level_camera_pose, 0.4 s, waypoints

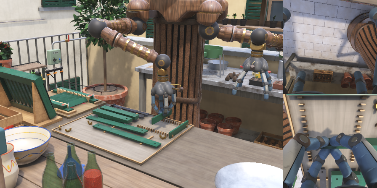R 129 629 1619, 4 100 -4, -99 4 -17, 12, tips 0 -16 178, 15 -2 177, -2 16 177, -15 3 177. L 592 485 1583, 0 100 0, -95 0 -30, 195, tips 0 110 179, 110 0 179, 0 -110 179, -110 0 179. Base. Camera 728, 0 31 95, 100 -1 0
R532657655504600496401504483012t500500500i500500500m500500500r500500500 L648621646500600500405500470195t500500500i500500500m500500500r500500500 B500500500

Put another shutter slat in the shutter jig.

R504654670512599493402510483000t500507497i491505496m504491496r509493495
